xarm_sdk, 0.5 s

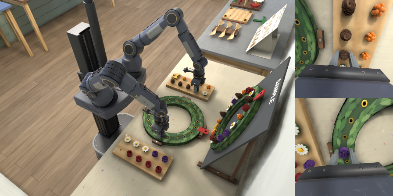R 466 -152 41, 0 0 -100, 1 100 0, 33. L 500 274 43, 0 1 -100, 0 100 1, 30. Base. Camera 826 -769 1105, -39 56 -73, 85 53 -5
right.set_servo_cartesian([466.4, -152.1, 41.1, 179.8, 0.2, 179.3])
right.set_gripper_position(252)
left.set_servo_cartesian([499.9, 273.6, 43.0, 179.6, 0.1, 179.9])
left.set_gripper_position(233)
base.move(0.0, 0.0, 0.0)

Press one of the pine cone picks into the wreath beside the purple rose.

right.set_servo_cartesian([466.0, -151.7, 42.5, 179.9, 0.1, 179.5])
right.set_gripper_position(360)
left.set_servo_cartesian([496.6, 252.4, 107.1, 179.6, 0.1, 179.9])
left.set_gripper_position(145)
base.move(0.2, 0.2, 0.0)
